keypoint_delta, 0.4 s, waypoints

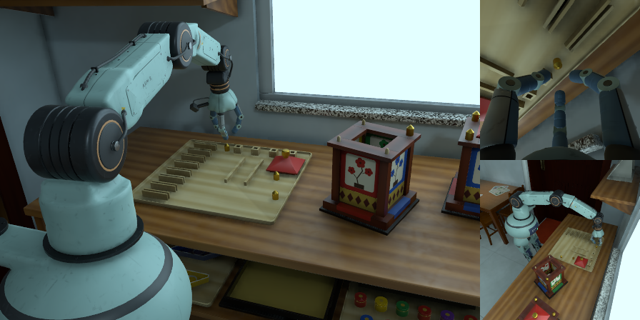R -79 587 1383, 6 99 15, 17 -15 97, 32, tips 0 -24 147, 21 12 147, -21 12 147. Base. Camera 660, -3 45 89, 100 6 0

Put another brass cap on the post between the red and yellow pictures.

R497550499502500503501499503t500500500i500500500m500500500
